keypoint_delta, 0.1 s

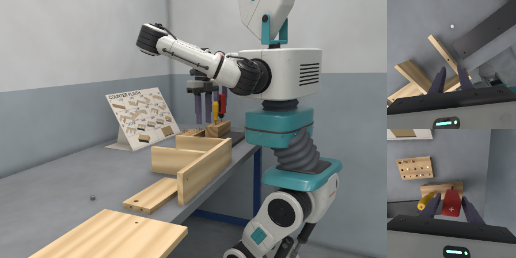R 144 250 1760, 1 100 0, 64 -1 77, 66. L 35 247 1284, 0 100 0, 81 0 58, 36. Base. Camera 420, -1 21 98, 100 3 0

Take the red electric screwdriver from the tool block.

R501532500498500500498500500 L500500500
